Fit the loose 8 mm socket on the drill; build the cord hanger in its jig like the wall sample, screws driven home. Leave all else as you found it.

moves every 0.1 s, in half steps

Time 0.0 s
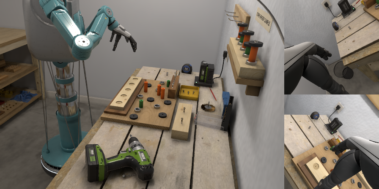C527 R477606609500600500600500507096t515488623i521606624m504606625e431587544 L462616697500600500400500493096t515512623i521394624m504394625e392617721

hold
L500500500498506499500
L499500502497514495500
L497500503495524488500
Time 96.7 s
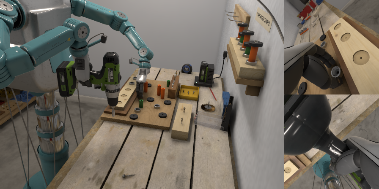C527 R452601480509568573491574433000t515558609i521544588m505537578e396568416 L502654559500600500510500599039t515480624i521426625m504426625e466570629

L499510502
hold
hold
Lt500497500i500503500m500502500
Lt500495500i500505500m500508500
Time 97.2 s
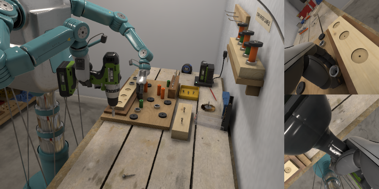C527 R452601480509568573491574433000t515558609i521544588m505537578e396568416 L502655559500600500510500599036t515479624i521428625m504427625e466571629

Lt500495500m500505500
Lt500495500i500505500m500505500
Lt500496500i500505500m500504500
Lt500498500i500501500m500501500
Lt501492498i500504499m500502499
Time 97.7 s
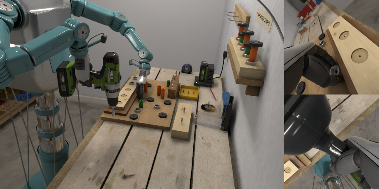C527 R452601480509568573491574433000t515558609i521544588m505537578e396568416 L502655559500600500510500599027t515475625i521433626m504433626e466571629

Lt501485496i500507498m500503499
L499498502t501484495i500509497m500504498
L497484500t501484496i499511497m500507498e505484504
L493468502t501485496e505472512
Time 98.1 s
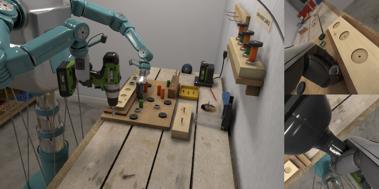C527 R452601480509568573491574433000t515558609i521544588m505537578e396568416 L501654559500600500510500599025t515472624i522433625m504432625e466570629

L475450511
L457442521
L436452530
L425470534
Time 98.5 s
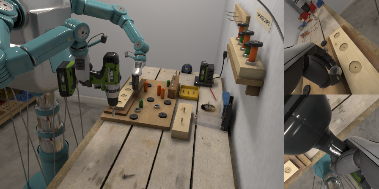C527 R452601480509568573491574433000t515558609i521544588m505537578e396568416 L495644562500600500510500600025t515473624i521433625m504433625e464561639

L439484527
L459492518e486480527
L478496511e494490511
hold
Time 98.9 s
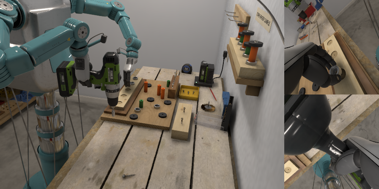C527 R452601480509568573491574433000t515558609i521544588m505537578e396568416 L484641567500600500510500600025t515473624i521433625m504433625e460557646

L497500500
hold
hold
L500508500498500499500
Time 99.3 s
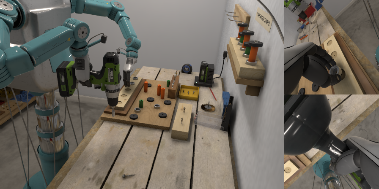C527 R452601480509568573491574433000t515558609i521544588m505537578e396568416 L484642567500600500510500599025t515473624i521433625m504433625e460558646

L500518500497500497500
L500522500
L500518500
L500516500
